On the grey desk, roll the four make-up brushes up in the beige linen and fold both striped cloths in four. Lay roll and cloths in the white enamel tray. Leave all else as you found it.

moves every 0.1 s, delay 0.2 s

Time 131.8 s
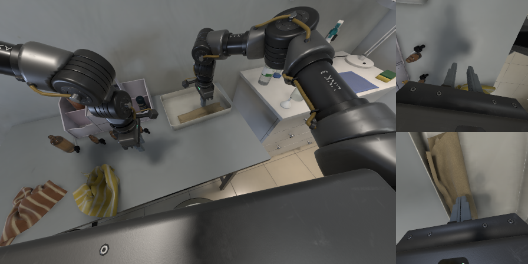C555 R501624376499600504463495593000e550535341 L441613309500600500523500403024e387515299 E489555

R495500486 B515500493
R495500486500499500500 B514500493
R496500488500498500500 B512500494
R496500489 L499500500 B510500495
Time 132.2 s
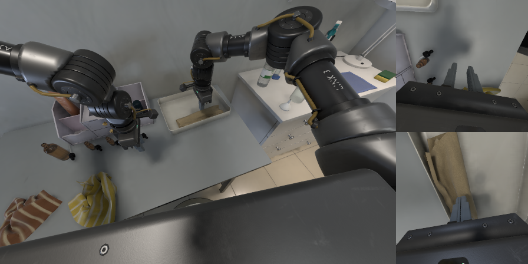C555 R499624371499600505461495592000e551535341 L441613309500600500523500403024e387515299 E489555

R496499490 B509500495
R496499492500499500500 B508500495
R497500495 L499500499 B506500497
R497500496 L499500499 B504500498
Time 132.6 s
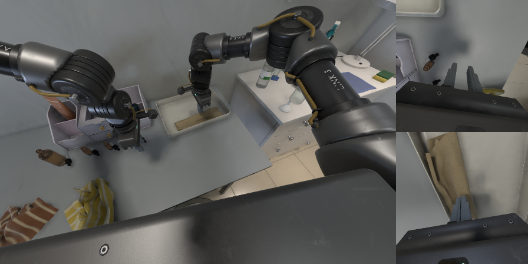C555 R497624366499600505460495592000e551535341 L441613309500600500523500403024e387515300 E489555

R497500497 L498500498
R497499498500499500500
L499499499500499500500
hold
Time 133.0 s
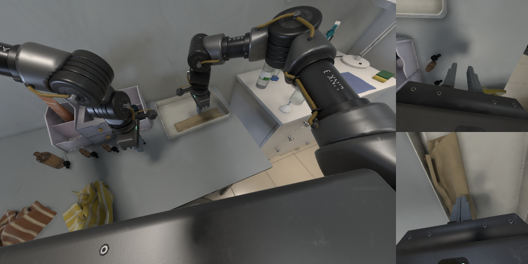C555 R496624365499600504459495591000e551535341 L440613309500600500523500403024e387515300 E489555

hold
L500500500
R499500500
hold
hold
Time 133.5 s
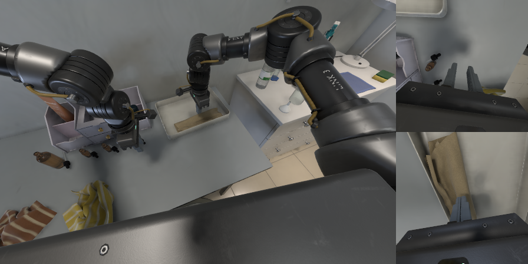C555 R495624365499600504458495591000e550535341 L440613309500600500524500403024e386515299 E489555

hold
R504500502500500500509 L521501508500498500505
R508500504499500500516e504494499 L541502515500496500510
R512500506e505496500 L551504521500495500500
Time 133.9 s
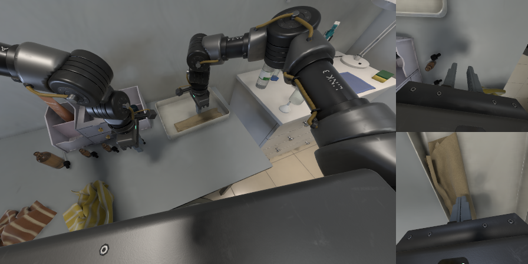C555 R495624365499600504458495591000e550535341 L440613309500600500524500403024e386515299 E489555

R514500507498500500519e507497500 L549505523500495500510
R513500507 L541506524500494500500
R513501507499500499508 L534507523500494500506
R515501507499500499500 L528506524501495500500
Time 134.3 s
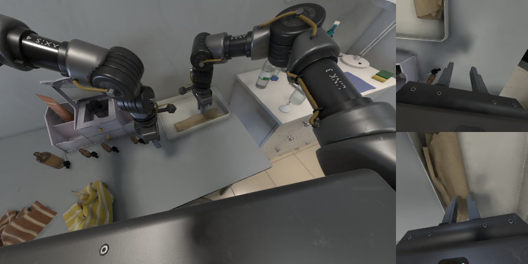C555 R499624367499600503458497591024e552534341 L457614316500600499530499405039e403517308 E489555

R516501508499500499508 L523507524501495500505
R517501508 L515507522501495500500
R517501508499500500509 L507508521501495500505
R517501509 L500509522e507506503
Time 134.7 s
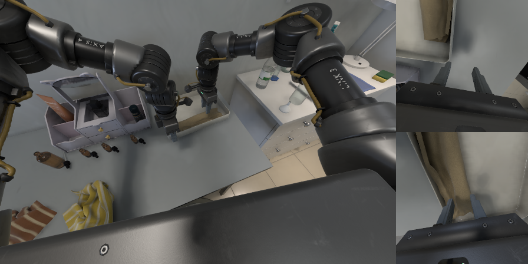C555 R505624370500600501458499591040e555534342 L469617326500600499537500407050e416521312 E489555

R518501510499500500509 L496510524500499500505e504505502
R520502511 L494510527
R522503511500500499508 L492512531500500500506
R523503512 L490513534
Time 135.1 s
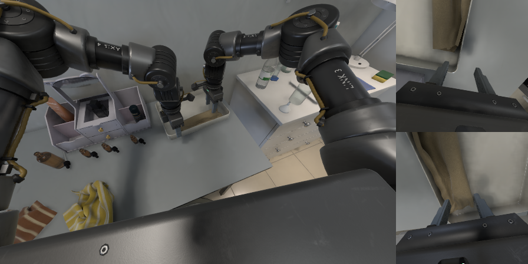C555 R512625374499600500458500591058e560534342 L471621335500600500541500409060e420524314 E489555

R522503511 L490513533
R515502507 L493508522
L498503508
hold
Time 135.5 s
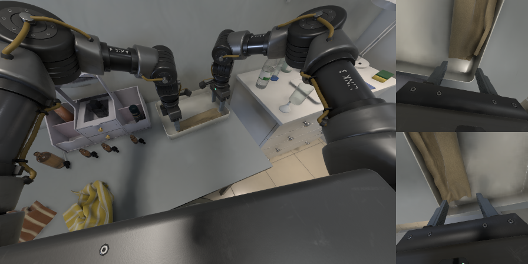C555 R521626379500600500458500591066e565535342 L467626348500600499542500409066e423529315 E489555

hold
hold
hold
R498507498 L509507504
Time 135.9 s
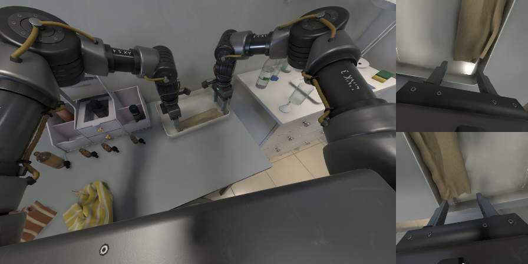C555 R523626379500600500458500591066e566535342 L466626351500600500541500409066e423530316 E489555

R496514497500500500505 L516513507500500500495
R496518497 L517517507
R498516499 L512516506
R499514498 L506515503
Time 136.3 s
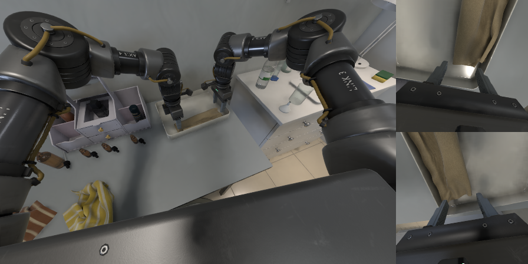C555 R522629379500600500458500591070e565537342 L470629352500600500541500409063e427532316 E489555

R499512498 L502513501
R500511499 L500511500
R500510501 L500510500
R500507500
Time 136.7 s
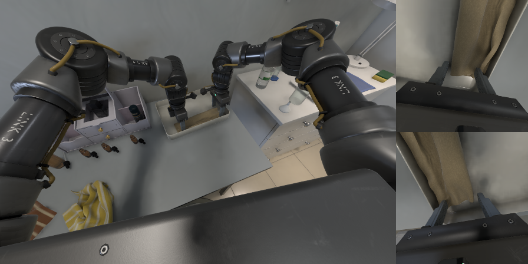C555 R521635378500600500458500591071e564541342 L473635354500600499541500409061e431538317 E489555

R500502500
L500500500
R500499500
hold
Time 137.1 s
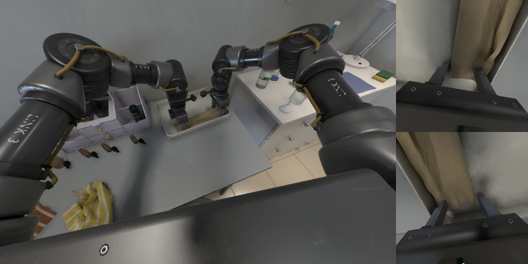C555 R521638378500600500458500591071e564543342 L473638353500600500541500409061e432540317 E489555

hold
R500502500 L500501500
R500503500 L500502499
R500503500 L500503500
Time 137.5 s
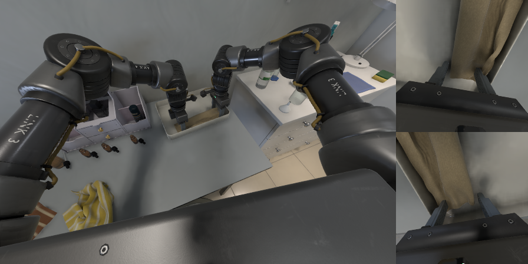C555 R521638378500600500458500591071e564543343 L473638354500600500541500409061e432540317 E489555

hold
L500501500
hold
hold
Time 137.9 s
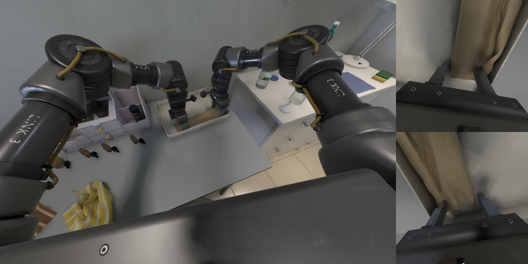C555 R521639378500600500458500591071e564543343 L473639354500600500541500409061e432540317 E489555

hold
R500500500500500500491 L500501500500500500492
hold
hold
hold
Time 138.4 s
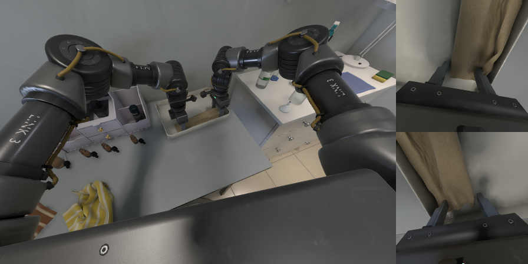C555 R521639378500600500458500591062e564543343 L473639354500600499541500409059e432540317 E489555

R500501500500500501491 L500501500501500500492
hold
R500500500500500500500
hold
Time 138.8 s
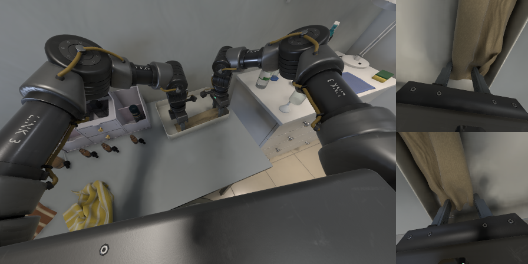C555 R521639378500600500458500591053e564544343 L473639354500600500541500409045e432540318 E489555

hold
hold
R500501500500500500490 L500501500500500500492
hold
hold
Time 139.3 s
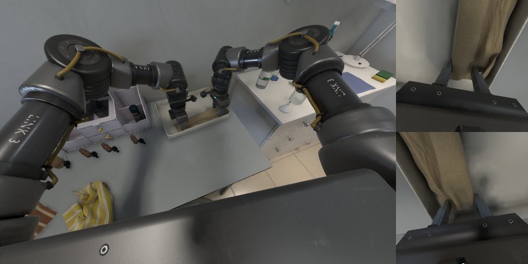C555 R521639378500600500458500591053e564544343 L473639354500600500541500409045e431540317 E489555

hold
hold
hold
R500500500501500500492 L500501501500500500492
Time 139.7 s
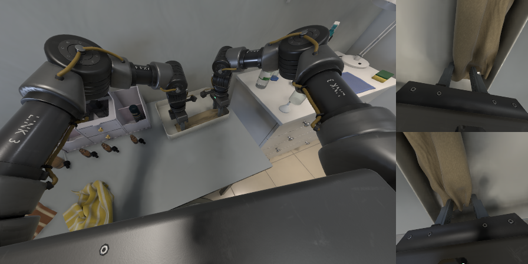C555 R521639378500600500458500591043e564544343 L473639354500600500541500409037e431540318 E489555

hold
hold
hold
R500501500500500500490 L500501500500500500493
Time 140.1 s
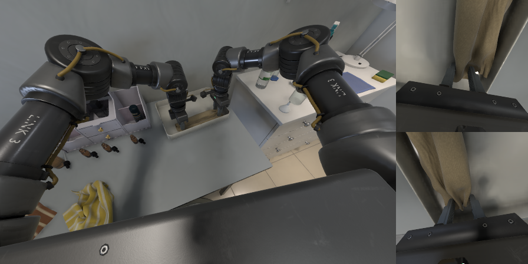C555 R521639378500600500458500591035e564543343 L473639354500600500541500409030e432540318 E489555

hold
hold
hold
R500500500500500500492 L500501500500500500492
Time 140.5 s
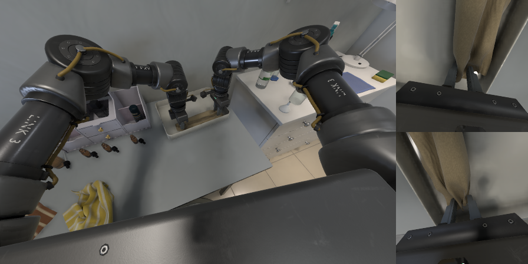C555 R521639378500600500458500591025e564543343 L473639354500600500541500409023e432540318 E489555

hold
hold
hold
R499501500500500500491 L500501500501500500494
hold
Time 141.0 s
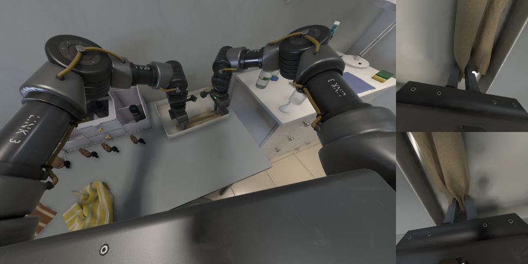C555 R521639378500600500458500591017e564543343 L473639354500600499541499409015e432540317 E489555

L499501500500500500497
hold
hold
R500500500500500500495 L500501500
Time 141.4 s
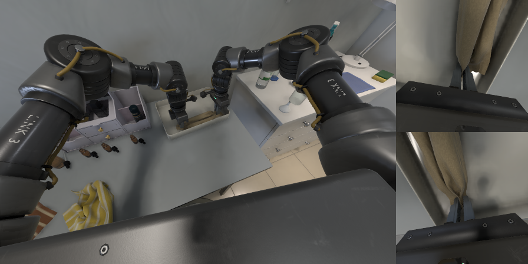C555 R521639378500600500458500591009e564544343 L473639354500600500541500409006e431540318 E489555

hold
L500501500500500500490
hold
hold
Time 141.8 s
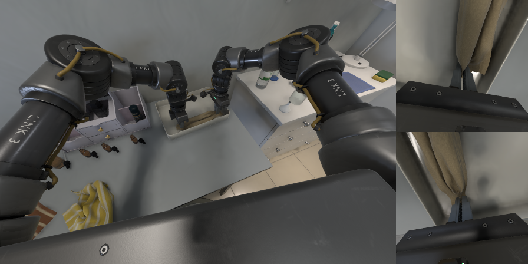C555 R521639378500600500458500591004e564543343 L473639354500600500541500409006e431540318 E489555

R500501500500500500490
hold
hold
hold
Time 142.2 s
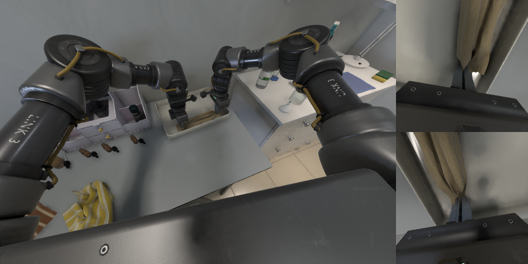C555 R521639378500600500458500591003e564543343 L473639354500600500541500409003e431540317 E489555

hold
hold
hold
R500497500 L500497500e502493499
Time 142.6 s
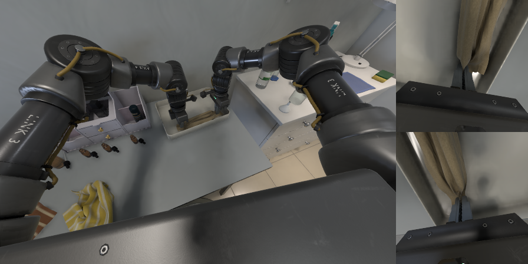C555 R521639378500600500458500591003e564544343 L473639354500600500541500409003e431540318 E489555

R500493500e500491499 L499493501e502491499
R500490501 L499490501
R500489500 L499490501
R500489500 L499490501
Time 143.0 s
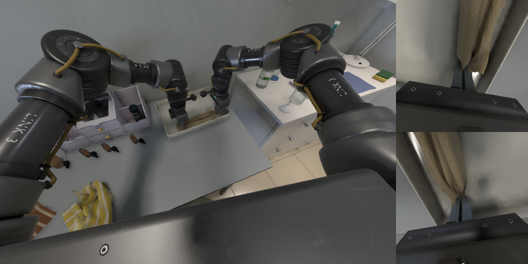C555 R521637378500600500458500591003e564542342 L473637354500600500541500409003e432538317 E489555

R500489500 L499490501
R500490500 L499490501
R500490500 L499490501
R500490500 L500490501
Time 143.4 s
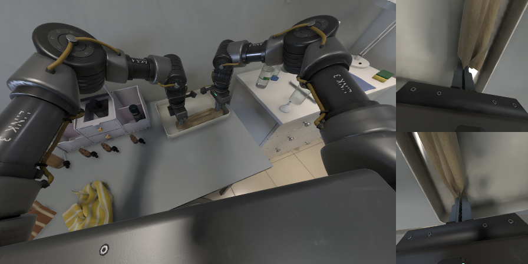C555 R521633378500600500458500591003e565539342 L473633354500600500541500409003e431535317 E489555

R500490500 L500490501
R500494500
hold
L500500500
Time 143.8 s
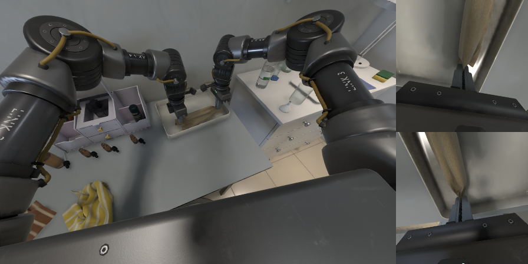C555 R521629378500600500458500591003e565536342 L472629355500600500541500409003e431533316 E489555

hold
hold
hold
hold
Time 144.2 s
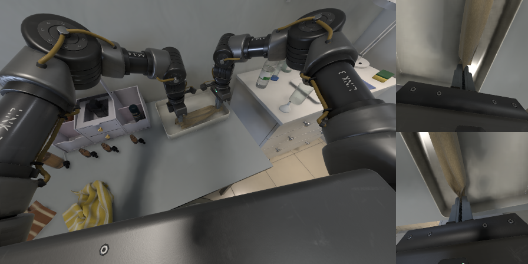C555 R521629378500600500458500591003e565536342 L472629355500600500541500409003e431532316 E489555

hold
R500499499
hold
hold
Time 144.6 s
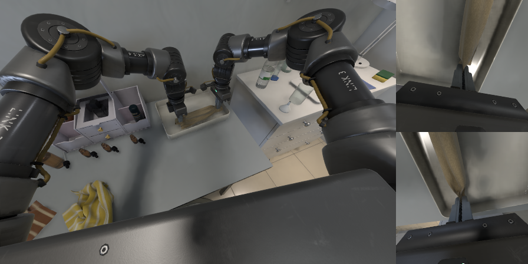C555 R521629378500600500458500591003e565536342 L472629355500600500541500409003e431532316 E489555

hold
R500493499 L500493499
R501486498 L500486498
R502482497 L500481497
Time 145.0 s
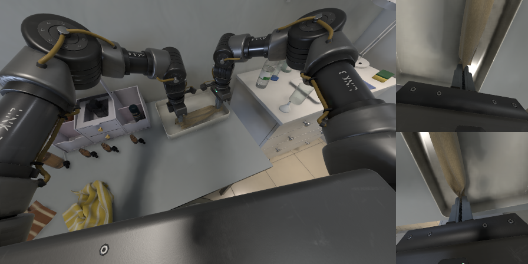C555 R521628378500600500458500591003e565536342 L472628355500600500541500409003e431532316 E489555

R502481496 L501481497
R502482496 L501482497
R501484497 L501484498
R501489499 L500489499
